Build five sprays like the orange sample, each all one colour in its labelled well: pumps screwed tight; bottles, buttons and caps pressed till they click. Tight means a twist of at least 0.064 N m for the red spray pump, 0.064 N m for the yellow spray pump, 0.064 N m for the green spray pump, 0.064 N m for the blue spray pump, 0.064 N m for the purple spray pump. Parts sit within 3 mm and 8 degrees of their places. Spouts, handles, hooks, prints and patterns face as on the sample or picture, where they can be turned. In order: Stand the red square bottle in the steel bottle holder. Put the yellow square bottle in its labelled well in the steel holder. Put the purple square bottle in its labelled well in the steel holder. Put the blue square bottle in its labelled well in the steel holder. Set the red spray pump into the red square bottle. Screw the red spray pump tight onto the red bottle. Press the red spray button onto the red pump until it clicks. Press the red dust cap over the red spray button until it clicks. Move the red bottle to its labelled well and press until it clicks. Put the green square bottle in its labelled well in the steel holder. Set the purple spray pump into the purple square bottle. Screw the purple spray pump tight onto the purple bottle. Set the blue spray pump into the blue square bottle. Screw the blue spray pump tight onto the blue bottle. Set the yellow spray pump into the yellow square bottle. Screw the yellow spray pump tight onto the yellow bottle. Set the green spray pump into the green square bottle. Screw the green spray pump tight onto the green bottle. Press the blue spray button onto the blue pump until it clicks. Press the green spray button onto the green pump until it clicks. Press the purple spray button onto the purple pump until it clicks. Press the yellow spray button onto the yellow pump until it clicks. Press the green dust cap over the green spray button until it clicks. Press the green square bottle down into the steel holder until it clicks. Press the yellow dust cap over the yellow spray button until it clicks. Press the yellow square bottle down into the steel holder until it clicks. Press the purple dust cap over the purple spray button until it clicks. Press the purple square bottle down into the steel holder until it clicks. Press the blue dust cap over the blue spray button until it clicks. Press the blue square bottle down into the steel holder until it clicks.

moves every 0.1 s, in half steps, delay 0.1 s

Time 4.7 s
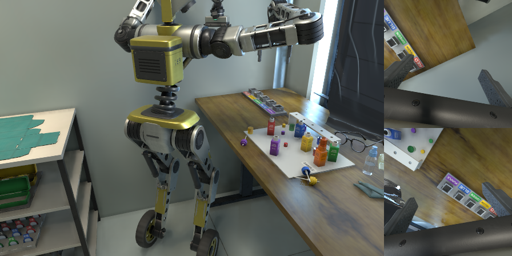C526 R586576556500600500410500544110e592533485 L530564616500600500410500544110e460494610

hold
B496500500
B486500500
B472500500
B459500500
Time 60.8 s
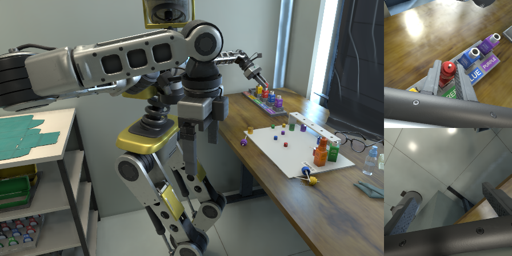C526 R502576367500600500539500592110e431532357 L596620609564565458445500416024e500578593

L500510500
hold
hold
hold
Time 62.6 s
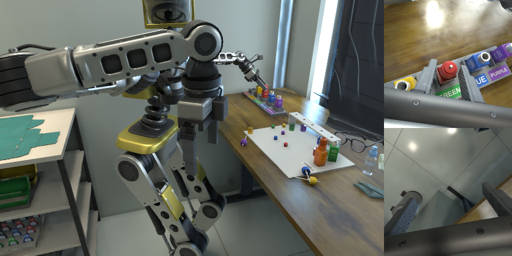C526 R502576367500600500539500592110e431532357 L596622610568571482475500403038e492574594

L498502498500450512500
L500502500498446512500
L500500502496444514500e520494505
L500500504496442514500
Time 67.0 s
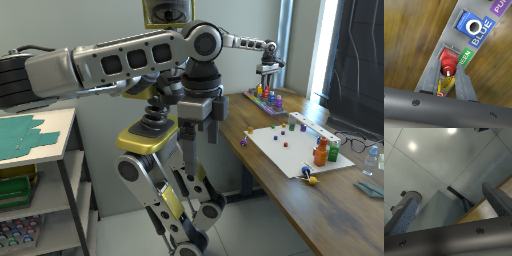C526 R502576367500600500539500592110e432533357 L595623610500600500408500462024e525554597

L502504500500610500500
L502504500500610500500e500506498
Re500500500 L500504500500610500500
L500504500500610500500
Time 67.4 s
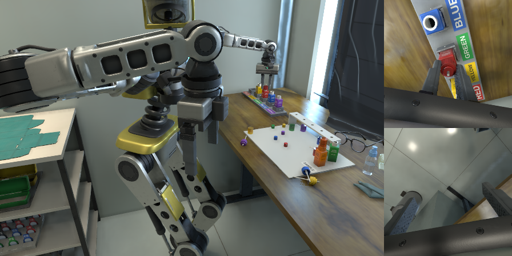C526 R502576367500600500539500592110e431532357 L595623610500600500409500542024e525554597

L500502500500582500500
L500502500500538500500
hold
hold
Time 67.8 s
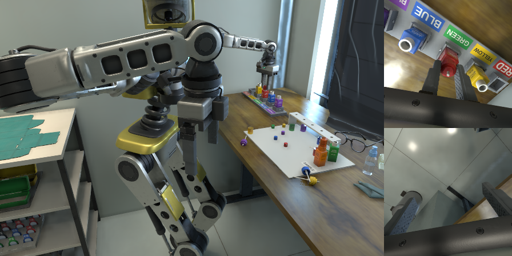C526 R502576367500600500539500592110e432533357 L595623610500600500447500585024e525555597

L500502500500498500510
hold
hold
hold
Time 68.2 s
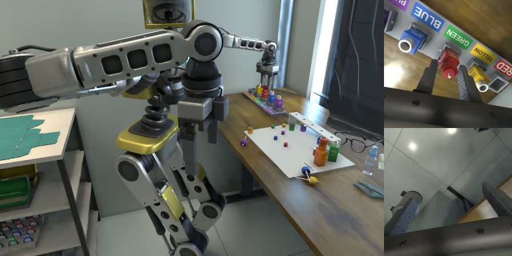C526 R502576367500600500539500592110e432533357 L595623609500600500447500585034e525555597

L500500500500496500500
L500500500500484500500
L500500500500464498500
L500500500500432498500
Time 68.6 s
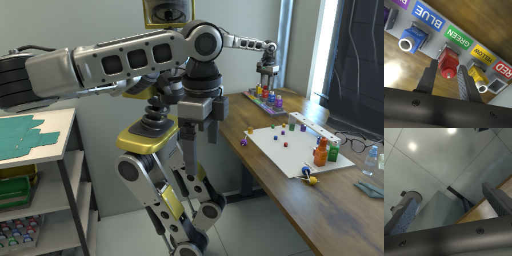C526 R502576367500600500539500592110e432533357 L595623610500600500442500582034e525554597

L500500502500404500500
L502500500500392500500
L500500500500392500500e502500500
L500500500500392500500
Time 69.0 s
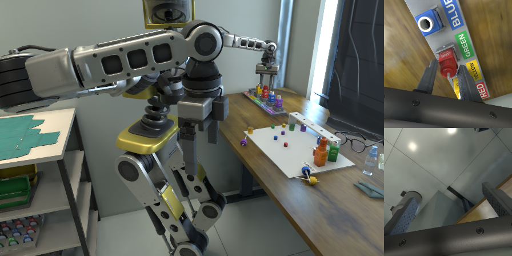C526 R502576367500600500539500592110e432533357 L595624610500600501405500531034e525553597

L500500500500390500500
L500500500500390498500e496506500
L500500500500392498500
L500500500500392500500
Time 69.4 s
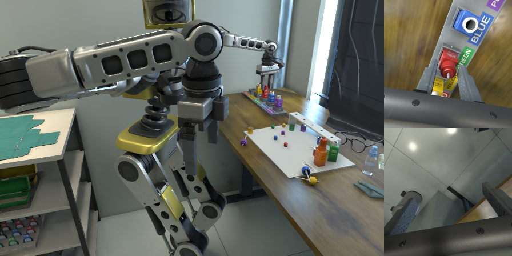C526 R502576367500600500539500592110e432533357 L595623610500600501413500452034e525554597

L500500500500392500500
L500500500500392500500e498504500
L500500500500390500500
L500500500500390500500
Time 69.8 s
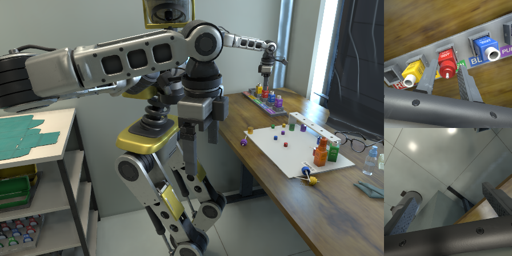C526 R502576367500600500539500592110e432533357 L595623610500600500475500403034e525554597

L500498500500392498500e496504500
L500500500500392498500
L500500498500392500500
L500500500500392502500e502504498
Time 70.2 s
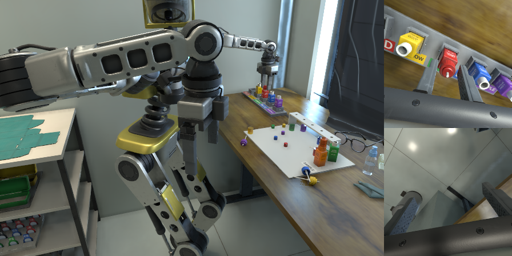C526 R502575367500600500539500592110e431532357 L595623610501600500554500416034e525554597

L502500500500398500500
L500502500500426500500
L498500500500456500500
L500498500500480500500
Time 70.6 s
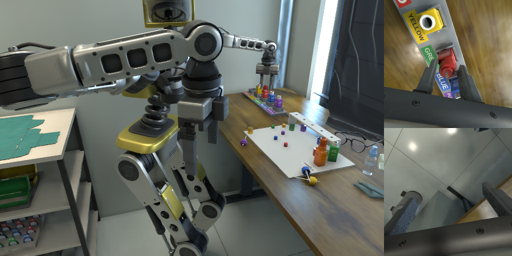C526 R502576367500600500539500592110e431532357 L595623610500600500596500471034e525554597

hold
hold
L500500500500502500486
hold
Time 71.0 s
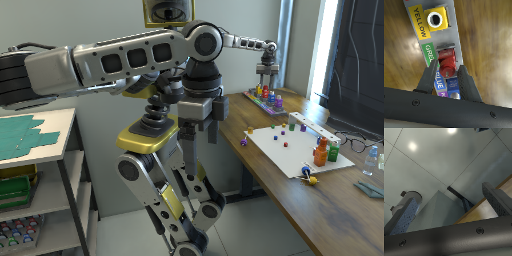C526 R502576367500600500539500592110e431532357 L595623610500600500598500479034e525554597

hold
hold
L500500500500510500500
L500502500500548500500
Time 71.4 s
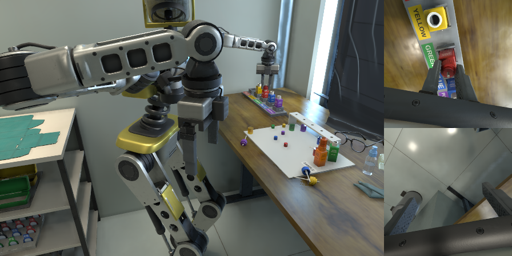C526 R502576367500600500539500592110e431532357 L595623610500600500597500478024e525554597

L500502500500584500500
L500502500500600500500e496506500
L502502500500604500500
L502502500500606500500
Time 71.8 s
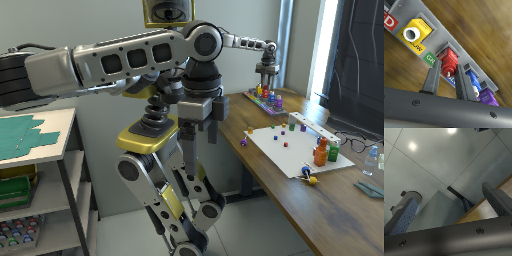C526 R502576367500600500539500592110e431532357 L595623610500600500567500426024e525554597

L502502500500606500500
L500504500500604498500e498500502
L500504500500604498500
L500504500500606500500e500504500
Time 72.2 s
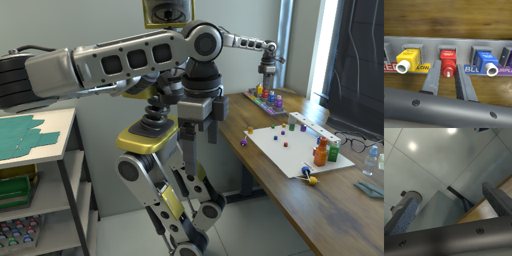C526 R502576367500600500539500592110e432533357 L595623610500600500494500400024e526554597

L502504500500606500500
L502504502500604500500
L500504502500604500500e502502500
L500504502500604500500
